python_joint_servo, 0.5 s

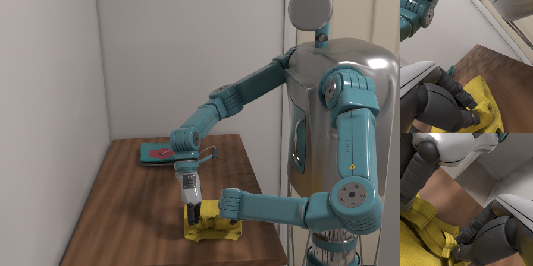R joints 76 -15 -87 51 80 -61 -28, 455 166 51, 0 -21 -98, -1 98 -21, 0, tips 14 35 125, 21 49 125, 5 51 125. L joints 20 58 -38 109 114 -53 -80, 348 167 50, 0 -42 -91, -1 91 -42, 0, tips 14 -37 125, 21 -53 126, 3 -52 126. Torso joints 290. Base. Camera 458 1301 683, -2 -95 -32, -100 3 -3
right.servo_j([1.335, -0.256, -1.517, 0.889, 1.394, -1.065, -0.484])
right.gripper.move(0.000)
right.move_thumb(0.014, 0.035, 0.125)
right.move_index(0.021, 0.049, 0.125)
right.move_middle(0.005, 0.051, 0.125)
left.servo_j([0.352, 1.014, -0.662, 1.908, 1.990, -0.934, -1.391])
left.gripper.move(0.000)
left.move_thumb(0.014, -0.037, 0.125)
left.move_index(0.021, -0.053, 0.126)
left.move_middle(0.003, -0.052, 0.126)
torso.move(0.290)
base.move(0.000, 0.000, 0.000)

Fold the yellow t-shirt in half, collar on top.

right.servo_j([1.324, -0.254, -1.509, 0.889, 1.391, -1.046, -0.493])
right.move_thumb(0.017, 0.049, 0.119)
right.move_index(0.020, 0.047, 0.123)
right.move_middle(0.004, 0.054, 0.123)
left.servo_j([0.367, 1.028, -0.675, 1.925, 1.953, -0.929, -1.352])
left.move_thumb(0.016, -0.049, 0.119)
left.move_index(0.020, -0.049, 0.123)
left.move_middle(0.004, -0.054, 0.124)
